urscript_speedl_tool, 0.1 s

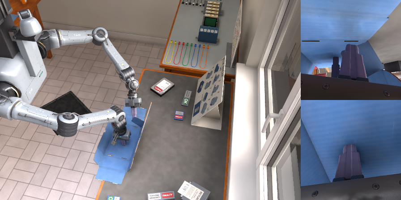R -157 1544 1036, 8 100 3, -97 8 23, 0. L -100 1513 1210, 6 74 -67, 96 -22 -16, 0. Base. Camera 2310, 0 74 67, 100 0 0

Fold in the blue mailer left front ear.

speedl(in_tool([0.000, 0.000, 0.000, 0.00, 0.00, 0.00]), a=5) # right
rq_move(255) # right
speedl(in_tool([0.127, -0.205, -0.150, -0.20, 0.81, 0.27]), a=5) # left
rq_move(255) # left
set_base([0.000, 0.000, 0.00])
